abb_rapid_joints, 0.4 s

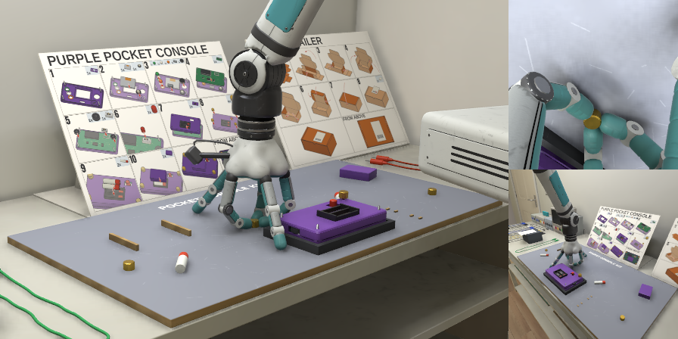R joints -34 42 108 0 30 113, 477 280 11, 0 0 -100, 19 -98 0, 12, tips 0 -14 133, 109 -35 133, 8 11 133, -8 12 133, -109 -35 133. Torso joints 709. Base. Camera -617 859 424, 86 -45 -25, -46 -89 2
MoveAbsJ [-33.7,41.6,108.2,0.4,30.0,112.7], vmax, fine, tool0;
g_MoveTo 11.8;
Set_thumb [0.0,-13.9,132.5];
Set_index [108.8,-35.1,133.0];
Set_middle [8.2,10.8,132.5];
Set_ring [-8.4,11.5,132.5];
Set_little [-108.6,-35.2,133.2];
Set_torso [709.1];
Set_base [0.0,0.0,0.0];

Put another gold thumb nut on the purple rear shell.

MoveAbsJ [-33.8,39.9,109.0,0.4,31.0,112.8], vmax, fine, tool0;
g_MoveTo 0.0;
Set_thumb [0.0,-11.7,131.2];
Set_index [102.1,-32.6,138.2];
Set_middle [7.1,9.3,131.3];
Set_ring [-6.5,9.7,131.0];
Set_little [-105.4,-34.1,135.4];
Set_base [-0.1,0.1,0.0];
